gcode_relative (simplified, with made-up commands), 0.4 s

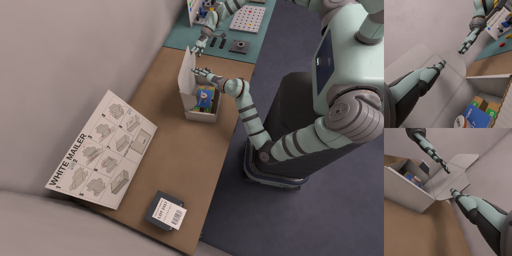R 593 -209 95, 19 38 -91, 42 80 42, 25, tips 47 87 62, 22 120 82, 4 128 85. L 514 -31 115, 49 -23 -84, -76 35 -54, 25, tips 47 -87 63, 22 -120 81, 4 -129 85. Base. Camera 360 573 896, 20 -41 -89, -97 -21 -12

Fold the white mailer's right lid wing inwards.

T1 G91 G1 X-42.9 Y6.7 Z-2.7 A-0.2 B-0.2 C-6.8 S25.1
T2 G91 G1 X0.0 Y0.0 Z0.0 A0.0 B0.0 C0.0 S25.4
